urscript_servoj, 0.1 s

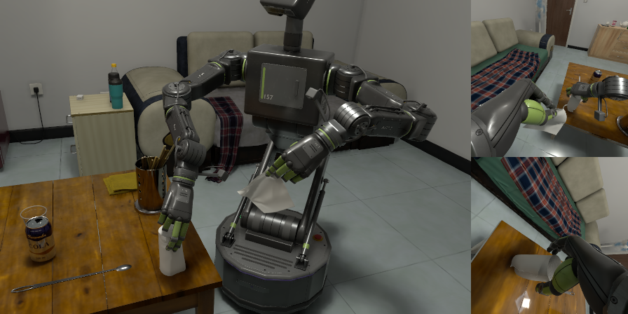R joints 80 14 -96 55 57 -49 17, 685 -99 678, 13 -33 -94, 85 52 -6, 72, tips 15 4 125, 24 91 126, 7 91 126, -10 41 62, -21 40 56. L joints 82 46 -71 82 98 -51 34, 603 133 884, -11 -64 -76, -98 18 -1, 0, tips 15 -39 125, 18 -52 126, 6 -45 63, -10 -43 56, -22 -42 51. Torso joints 234. Camera 1427 360 1323, -84 -33 -43, -39 92 5
servoj([1.3971, 0.2433, -1.6687, 0.9531, 0.9946, -0.8596, 0.2930]) # right
rq_move(63) # right
set_thumb([0.015, 0.004, 0.125]) # right
set_index([0.024, 0.091, 0.126]) # right
set_middle([0.007, 0.091, 0.126]) # right
set_ring([-0.010, 0.041, 0.062]) # right
set_little([-0.021, 0.040, 0.056]) # right
servoj([1.4264, 0.7994, -1.2389, 1.4381, 1.7171, -0.8938, 0.6001]) # left
rq_move(255) # left
set_thumb([0.015, -0.039, 0.125]) # left
set_index([0.018, -0.052, 0.126]) # left
set_middle([0.006, -0.045, 0.063]) # left
set_ring([-0.010, -0.043, 0.056]) # left
set_little([-0.022, -0.042, 0.051]) # left
set_torso([0.234])

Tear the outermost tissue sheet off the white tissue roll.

rq_move(40) # right
set_thumb([0.015, -0.001, 0.125]) # right
set_index([0.024, 0.094, 0.125]) # right
set_middle([0.007, 0.094, 0.126]) # right
set_ring([-0.010, 0.041, 0.064]) # right
set_little([-0.021, 0.040, 0.058]) # right
rq_move(254) # left
set_thumb([0.016, -0.052, 0.121]) # left
set_index([0.019, -0.041, 0.122]) # left
set_little([-0.021, -0.041, 0.051]) # left
